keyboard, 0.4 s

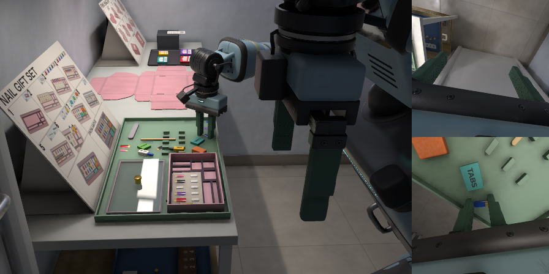R 7 517 1016, 0 100 0, -83 0 56, 25. L 91 203 326, 0 100 0, 5 0 -100, 110. Base. Camera 536, 1 46 89, 100 -2 0

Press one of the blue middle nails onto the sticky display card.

R> a18 r41 s83 q11 x2
